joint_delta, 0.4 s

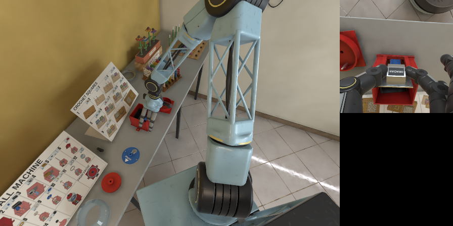R joints 29 40 37 126 -49 23 -89, 599 41 117, 8 10 -99, -69 72 1, 30, tips 0 -28 175, 30 94 176, 0 25 178, -30 99 175. Torso joints 626. Base. Camera 8 175 920, 56 -23 -80, -38 -93 0

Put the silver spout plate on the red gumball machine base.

R493503494499496496505485t500511497i500500500m500483495r500500500 B500500500
